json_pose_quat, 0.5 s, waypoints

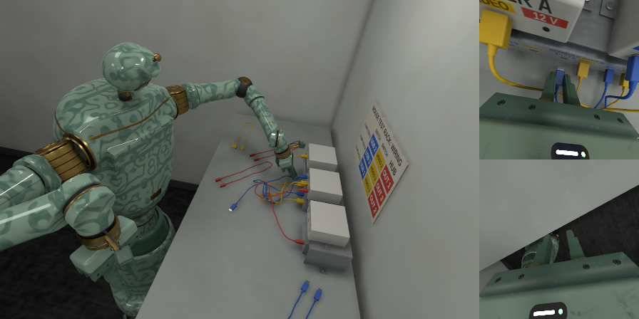R 423 -363 252, 17 0 -98, 0 -100 0, 30. L 592 411 41, 50 15 -85, 29 -96 0, 15. Base. Camera 736 -525 793, -33 73 -60, 89 46 7
{"right": {"position": [0.423, -0.363, 0.252], "rotation": [0.002, 0.996, -0.002, 0.088], "gripper": 0.030}, "left": {"position": [0.592, 0.411, 0.041], "rotation": [0.039, -0.951, -0.143, -0.270], "gripper": 0.015}, "base": [0.000, 0.000, 0.000]}

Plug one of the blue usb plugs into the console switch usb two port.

{"left": {"position": [0.601, 0.411, 0.040], "rotation": [0.040, -0.952, -0.142, -0.269], "gripper": 0.000}}
